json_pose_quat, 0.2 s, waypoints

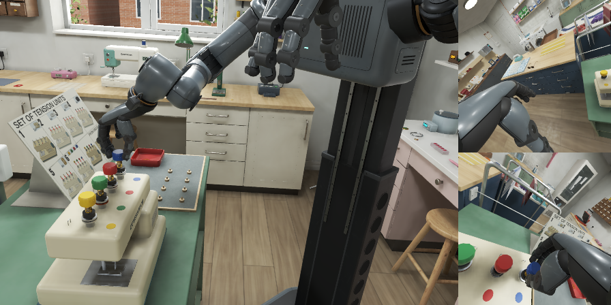R 580 -223 255, 0 1 -100, 50 -87 -1, 24, tips 16 27 123, 25 67 124, 6 70 125, -14 43 56. L 549 259 541, 0 0 -100, -100 0 0, 96, tips 17 13 122, 29 -106 123, 6 -107 125, -18 -107 121. Camera 858 515 597, -59 -70 -40, -78 62 6
{"right": {"position": [0.580, -0.223, 0.255], "rotation": [0.004, -0.966, -0.258, -0.003], "gripper": 0.024, "thumb": [0.016, 0.027, 0.123], "index": [0.025, 0.067, 0.124], "middle": [0.006, 0.070, 0.125], "ring": [-0.014, 0.043, 0.056]}, "left": {"position": [0.549, 0.259, 0.541], "rotation": [0.000, 0.707, -0.707, -0.001], "gripper": 0.096, "thumb": [0.017, 0.013, 0.122], "index": [0.029, -0.106, 0.123], "middle": [0.006, -0.107, 0.125], "ring": [-0.018, -0.107, 0.121]}}

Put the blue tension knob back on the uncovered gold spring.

{"right": {"position": [0.579, -0.224, 0.254], "rotation": [0.001, -0.957, -0.290, -0.003], "gripper": 0.028, "thumb": [0.017, 0.026, 0.123], "index": [0.025, 0.069, 0.124], "middle": [0.006, 0.071, 0.125], "ring": [-0.013, 0.043, 0.056]}, "left": {"position": [0.549, 0.258, 0.541], "rotation": [0.000, 0.707, -0.708, 0.000]}}
